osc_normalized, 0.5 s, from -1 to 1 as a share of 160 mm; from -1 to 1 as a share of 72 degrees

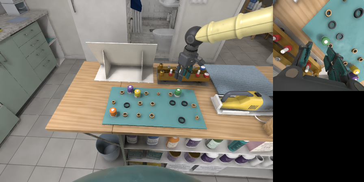R 716 -292 134, 1 0 -100, -45 89 0, 47. Base. Camera 131 -4 622, 70 -3 -72, -4 -100 0

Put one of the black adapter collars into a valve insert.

[-0.532, -0.071, -0.165, 0.003, -0.004, 0.190, 0.16, 0.000, 0.000, 0.000]
